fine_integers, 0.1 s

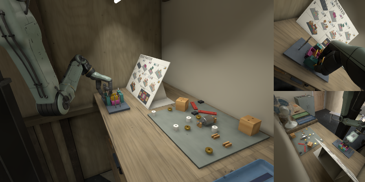R 251 430 902, 8 -14 -99, 96 26 4, 9, tips 19 35 149, 21 72 151, 9 54 76, -13 52 67. Base. Camera 383 -501 1277, 6 93 -37, 99 -9 -7
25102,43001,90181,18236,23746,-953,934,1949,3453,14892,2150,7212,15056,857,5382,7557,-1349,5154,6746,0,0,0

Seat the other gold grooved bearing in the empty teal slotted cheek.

25125,42917,89869,18242,23748,-942,0,2024,4562,14649,2316,6163,14722,851,5398,7618,-1344,5071,6801,3,-3,-1
